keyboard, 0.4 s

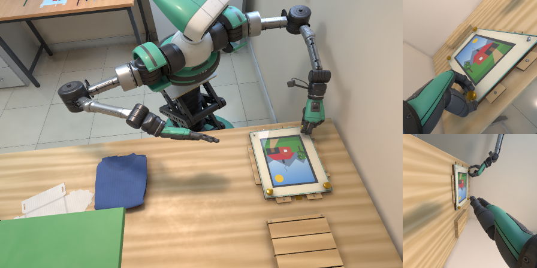R -82 732 408, 34 64 -69, 90 -1 43, 30, tips 55 104 74, 27 144 97, 5 153 102, -18 145 97, -40 123 85. L 388 885 626, 1 100 2, 13 -2 99, 25, tips 16 -27 124, 24 -66 125, 6 -67 125, -10 -43 56, -22 -42 51. Base. Camera 922, -5 82 57, 100 6 0

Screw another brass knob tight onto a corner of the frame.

L> s1 q39 z2 thumb -1 1 0 ring 0 2 6 little -1 1 4
